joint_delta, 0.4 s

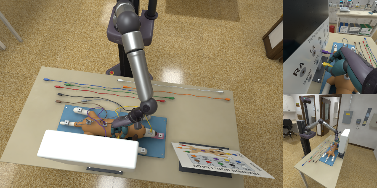R joints -13 59 12 64 112 -65 -19, 748 72 209, 58 -5 -81, -8 -100 0, 1, tips 17 36 124, 16 58 126, 6 45 63, -10 43 56, -22 41 50. Torso joints 756. Base. Camera 920 159 1079, -44 0 -90, -12 99 5

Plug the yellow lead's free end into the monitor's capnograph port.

R500508500491498502500499t500507498i501492497m500500500r500500500l500500501 B500500500
